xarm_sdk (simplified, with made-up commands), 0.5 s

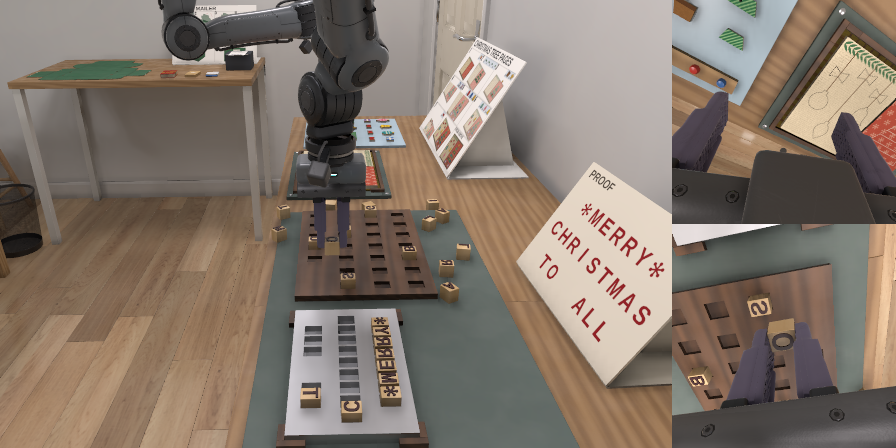R 136 -394 94, 0 0 -100, -94 34 0, 21. L 395 242 148, 0 0 -100, 0 -100 0, 94. Base. Camera -122 -1081 465, 32 84 -43, 93 -36 -1
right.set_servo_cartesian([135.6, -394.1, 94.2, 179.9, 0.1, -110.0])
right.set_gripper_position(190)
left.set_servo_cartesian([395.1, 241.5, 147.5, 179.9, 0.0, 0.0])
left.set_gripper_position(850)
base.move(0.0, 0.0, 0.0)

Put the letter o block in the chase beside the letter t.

right.set_servo_cartesian([68.5, -528.0, 90.6, 180.1, 0.2, -110.0])
right.set_gripper_position(109)
left.set_servo_cartesian([395.1, 241.7, 147.5, 180.0, 0.0, 0.0])
base.move(0.0, -0.2, 0.0)
